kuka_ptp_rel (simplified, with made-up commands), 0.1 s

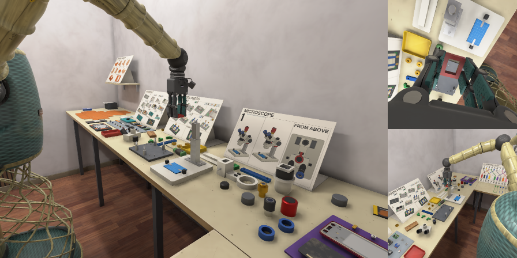R joints 137 37 36 99 -55 -67 -74, 761 -263 235, 0 1 -100, -93 -36 0, 37. Torso joints 552. Base. Camera 461 -1110 393, 40 88 -25, 91 -41 2

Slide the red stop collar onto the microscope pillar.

PTP_REL {A1 -0.47, A2 0.28, A3 -0.14, A4 -2.84, A5 0.46, A6 -1.25, A7 -1.67}
GRIP(24.2)
